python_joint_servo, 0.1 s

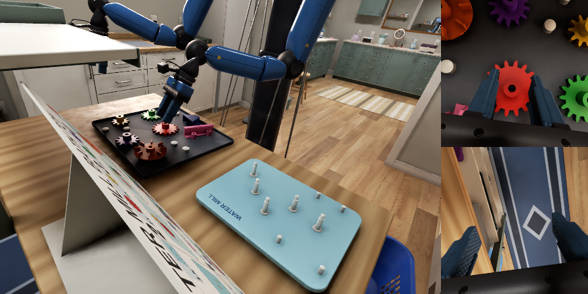R joints 34 17 96 1 -102 151, 489 -489 121, 17 -9 -98, -10 -99 7, 94. L joints -38 5 95 -12 -72 -157, 499 -51 57, 50 -13 -86, -26 -97 0, 40. Torso joints 781. Camera 938 516 377, -69 -51 -51, -64 76 9
right.servo_j([0.601, 0.303, 1.671, 0.024, -1.787, 2.641])
right.gripper.move(0.094)
left.servo_j([-0.657, 0.091, 1.664, -0.210, -1.255, -2.732])
left.gripper.move(0.040)
torso.move(0.781)

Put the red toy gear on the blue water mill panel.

left.servo_j([-0.655, 0.086, 1.629, -0.212, -1.215, -2.724])
